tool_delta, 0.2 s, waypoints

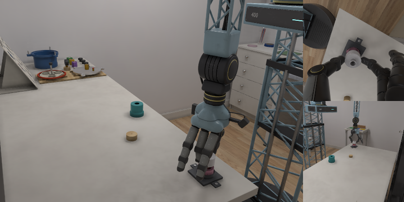R 186 458 695, 1 100 1, -61 1 -80, 46, tips 0 -37 176, 30 107 170, 0 32 178, -30 107 170. Base. Camera 539, 1 38 92, 100 -3 0

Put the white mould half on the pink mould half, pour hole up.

R500500501500500500485t500504499i500500501m500493498r500500500 B500500500
